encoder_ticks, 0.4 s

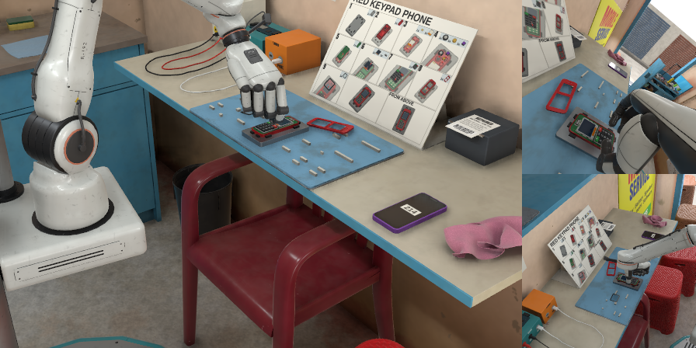R joints -25 15 106 -63 88 99, 560 85 50, 4 0 -100, 12 -99 0, 17, tips 24 39 155, 24 94 157, 9 62 104, -14 59 91, -31 56 83. Torso joints 449. Base. Camera -131 -1332 791, 37 79 -49, 90 -44 -2
1761,2220,3258,1330,3048,3172,17,24,39,155,24,94,157,9,62,104,-14,59,91,-31,56,83,449,0,0,2048

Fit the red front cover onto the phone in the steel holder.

1762,2213,3251,1327,3064,3156,17,24,40,155,24,93,157,9,62,106,-14,57,93,-30,55,84,449,0,0,2048
